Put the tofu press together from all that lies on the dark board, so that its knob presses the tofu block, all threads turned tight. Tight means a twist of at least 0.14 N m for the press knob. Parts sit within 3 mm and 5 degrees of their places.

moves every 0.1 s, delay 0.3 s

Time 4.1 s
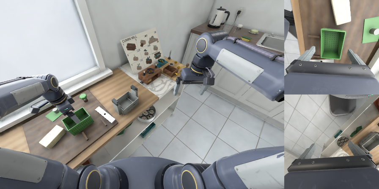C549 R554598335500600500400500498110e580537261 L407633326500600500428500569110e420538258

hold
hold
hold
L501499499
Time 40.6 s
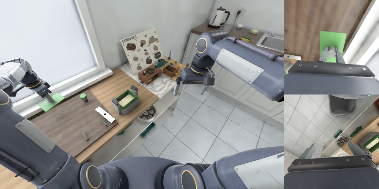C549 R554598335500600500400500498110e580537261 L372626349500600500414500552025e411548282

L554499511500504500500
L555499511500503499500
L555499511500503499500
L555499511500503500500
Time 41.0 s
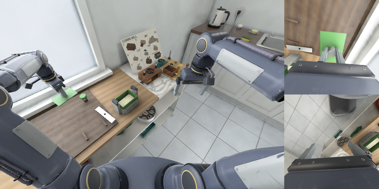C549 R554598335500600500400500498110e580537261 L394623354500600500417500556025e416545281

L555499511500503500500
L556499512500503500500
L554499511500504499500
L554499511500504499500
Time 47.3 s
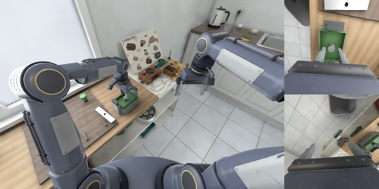C549 R554598335500600500400500498110e579537260 L473632363500600500425500566040e439546296

L485497490499480500500
L485499490500480500500
L487501490500480500500
L487502490500480500500
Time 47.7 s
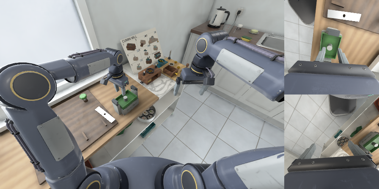C549 R554598335500600500400500498110e579537261 L468624359500600500417500555040e436543291

L486503490500479500500
L486503490500480500500
L487505490500480500500
L487506490500480500500
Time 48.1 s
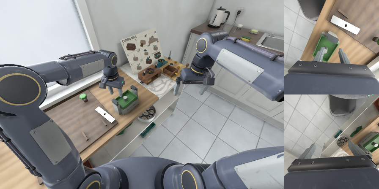C549 R554598335500600500400500498110e579537261 L462625355500600500403500525048e434541285

L487506491500479500500
L487506491500480500500
L488507491500480500500
L489508491500480500500
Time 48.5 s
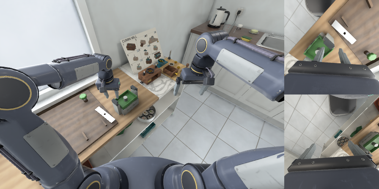C549 R554598335500600500400500498110e579537261 L457627352500600500400500500048e433540282

L489508491500480500500
L489508492500480500500
L487510491499480500500
L486515491499480501500
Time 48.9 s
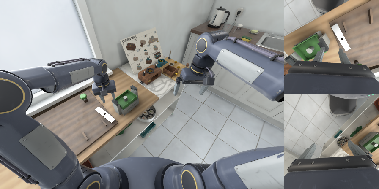C549 R554598335500600500400500498110e580537261 L452630349500600500404500471048e432539280

L484519490498480502500
L483523490498479503500
L481528489497480504500
L480533489495480505500
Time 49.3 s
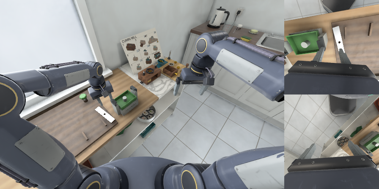C549 R554599335500600500400500498110e579537261 L449631347503600502416503445050e430538277

L482536490494485506500
R498501503 L498502503500500500500
hold
L504500505
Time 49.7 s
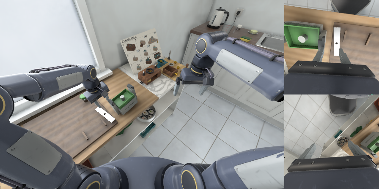C549 R554599335500600500400500498110e579537263 L444631345507600507436509424048e428537273

hold
hold
L499500497
hold
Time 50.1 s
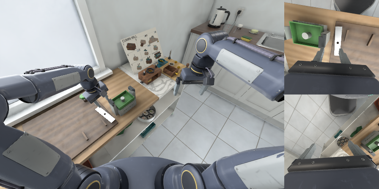C549 R554598335500600500400500498110e580537261 L445631345508599508434511426048e428537271

L499498498
L499497498
L500495499
L500494499
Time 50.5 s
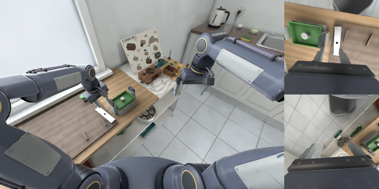C549 R554598335500600500400500498110e580537261 L445631345507600507434509425048e429537272

L500494499499501501500
L500493499497502502500
L500492498496503504500
L499491498496503505500
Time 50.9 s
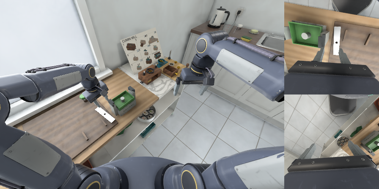C549 R554599335500600500400500498110e580537261 L445629345506600506434509425048e429537271

L498492498497502505500
L499493499497502503500
hold
hold
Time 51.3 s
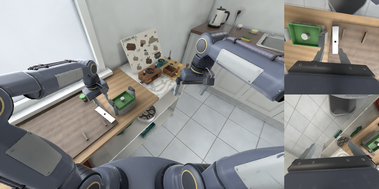C549 R554599335500600500400500498110e580537261 L444627344502600501431502427048e430537273

hold
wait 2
L505499501500500501496
L512500503
L520500505500500500500
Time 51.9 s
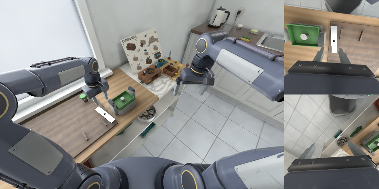C549 R554599335500600500400500498110e580537261 L444625344499600498430498429048e431537274

L524502506
L522510505501500499500
L514519503
R500499499 L507524501
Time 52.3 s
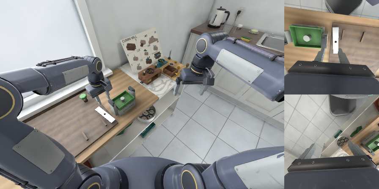C549 R554599335500600500400500498110e580537261 L450625346498600498430498429044e433538277

L502525500
L500520499
L499513499
L499506499
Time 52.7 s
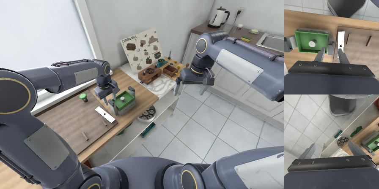C549 R554598335500600500400500497110e579537261 L455633348499600499430498429044e436539282

hold
hold
L500499499501500500460
L500499499501500500460
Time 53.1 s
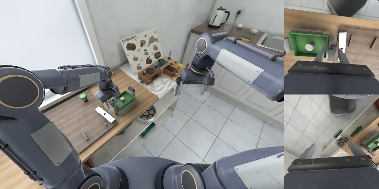C549 R554598335500600500400500498110e579537261 L455638347499600499430498429044e436539283

L500499499500500500460
hold
L500500499500500500468
hold
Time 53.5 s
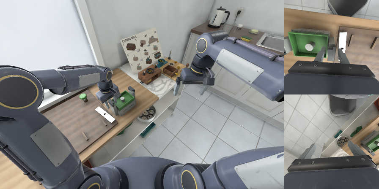C549 R554598335500600500400500498110e579537261 L455638347499600500430499429039e436539283

hold
hold
hold
hold
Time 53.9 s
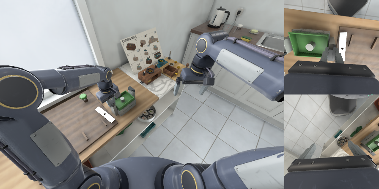C549 R554599335500600500400500498110e579537261 L455638348499600500430500429020e436539283

hold
L501500499
L503500501
L506500503
L509500505
L510500505
L510500505
L510500505
L509500505
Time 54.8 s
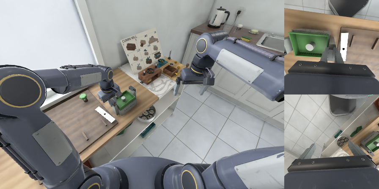C549 R554599335500600500400500498110e580537261 L457638349500600500430500428020e437540284

L507500504
L505500502499501501528
hold
hold
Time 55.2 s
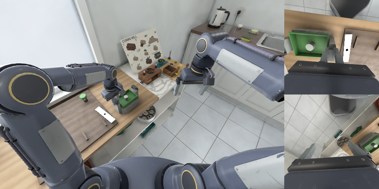C549 R554599335500600500400500498110e580537261 L461638351500600500430500428020e439540287

hold
hold
hold
L499499499500500500500
